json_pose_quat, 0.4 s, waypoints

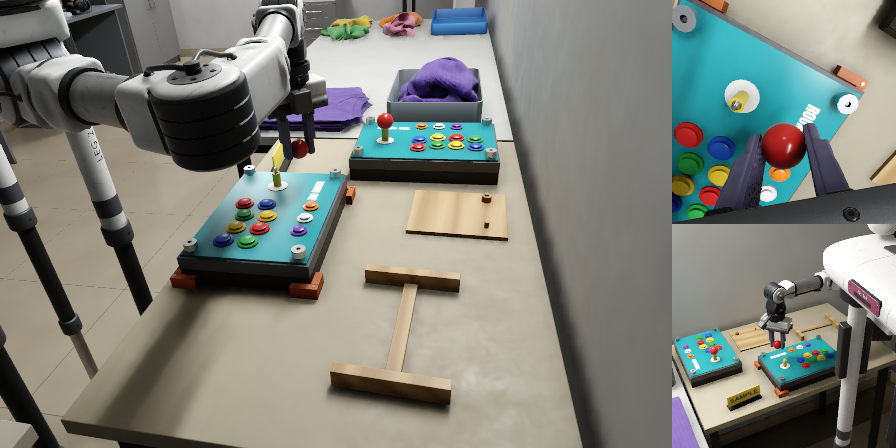R 512 251 129, 1 -1 -100, 66 75 0, 33. Base. Camera 881 -501 480, -32 79 -52, 94 34 -7
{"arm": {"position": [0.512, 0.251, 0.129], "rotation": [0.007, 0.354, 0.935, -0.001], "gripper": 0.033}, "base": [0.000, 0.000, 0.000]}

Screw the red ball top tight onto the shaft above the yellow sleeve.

{"arm": {"position": [0.469, 0.240, 0.130], "rotation": [0.006, 0.277, 0.961, 0.000], "gripper": 0.000}}
